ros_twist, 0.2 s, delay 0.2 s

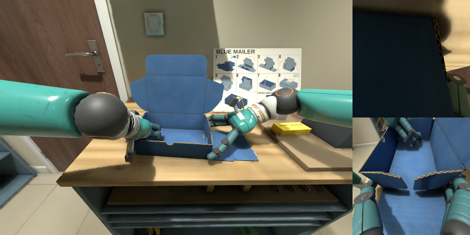R 488 -95 24, -1 85 -52, 100 -1 -5, 126, tips 0 -81 142, 12 81 142, -12 75 146. L 524 107 16, 71 -3 -70, 6 100 2, 15, tips 0 20 129, 12 -13 128, -12 -11 129. Base. Head 0 31. Camera 197 -1 276, 85 0 -52, 0 -100 0

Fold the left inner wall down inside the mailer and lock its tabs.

right_twist: {linear: {x: 0.000, y: 0.000, z: 0.000}, angular: {x: 0.00, y: 0.00, z: 0.00}}
right_gripper: {position: 0.126}
right_thumb: {thumb_x: 0.000, thumb_y: -0.005, thumb_z: -0.002}
right_index: {index_x: 0.000, index_y: 0.005, index_z: -0.002}
right_middle: {middle_x: 0.000, middle_y: 0.009, middle_z: -0.004}
left_twist: {linear: {x: -0.027, y: 0.003, z: 0.104}, angular: {x: 0.05, y: 0.77, z: 0.00}}
left_gripper: {position: 0.034}
left_thumb: {thumb_x: 0.000, thumb_y: 0.000, thumb_z: 0.000}
left_index: {index_x: 0.000, index_y: -0.018, index_z: 0.003}
left_middle: {middle_x: 0.000, middle_y: 0.000, middle_z: 0.000}
cmd_vel: {linear: {x: 0.000, y: 0.000}, angular: {z: 0.00}}
head: {pan: 0.00, tilt: 0.00}
